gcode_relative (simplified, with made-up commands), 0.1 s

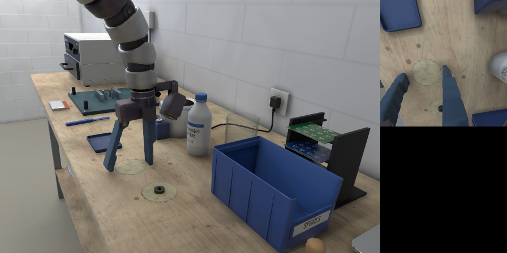R 619 169 12, 5 0 -100, 100 1 5, 100. Camera 321 -526 416, 50 79 -37, 85 -52 4

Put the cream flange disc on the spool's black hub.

G91 G1 X-8.0 Y-0.2 Z-0.5
